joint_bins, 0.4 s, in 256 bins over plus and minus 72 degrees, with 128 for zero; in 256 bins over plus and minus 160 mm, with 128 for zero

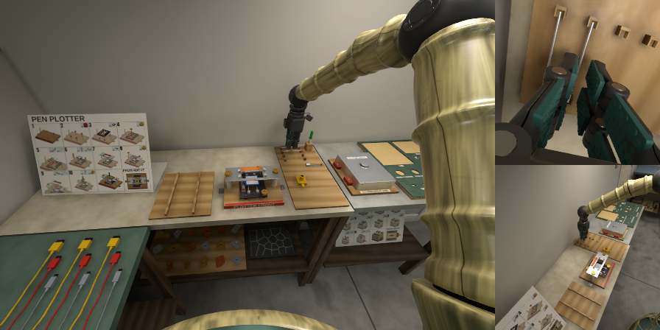R joints 130 13 14 78 -24 -56 101, 890 -254 59, -1 0 -100, -100 -3 1, 12. Torso joints 530. Base. Head -3 39. Camera 136 -5 550, 78 -4 -63, -5 -100 0

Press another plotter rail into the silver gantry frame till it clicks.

126 128 127 128 128 131 128 27 128 128 128 128 128 128
